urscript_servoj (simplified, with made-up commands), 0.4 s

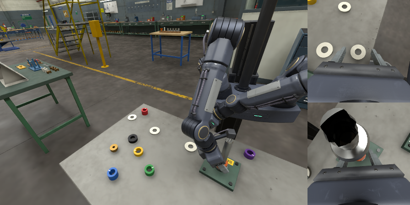R joints -19 60 -34 89 47 60 35, 479 -98 47, -20 51 -84, 93 36 0, 59. L joints -16 74 32 112 39 -16 75, 289 -219 42, 0 -67 -74, -100 0 0, 79. Torso joints 525. Base. Camera 874 -189 561, -76 -35 -55, -38 92 -6
right: servoj([-0.3254, 1.0520, -0.5945, 1.5508, 0.8154, 1.0531, 0.6084])
right: rq_move(117)
left: servoj([-0.2879, 1.2858, 0.5517, 1.9558, 0.6861, -0.2879, 1.3051])
left: rq_move(72)
set_torso([0.525])
set_base([0.000, 0.000, 0.0000])

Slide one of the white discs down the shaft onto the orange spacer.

right: servoj([-0.3004, 1.0478, -0.6039, 1.5257, 0.7982, 1.0808, 0.6039])
left: servoj([-0.2857, 1.2742, 0.5521, 1.9462, 0.7058, -0.2985, 1.3197])
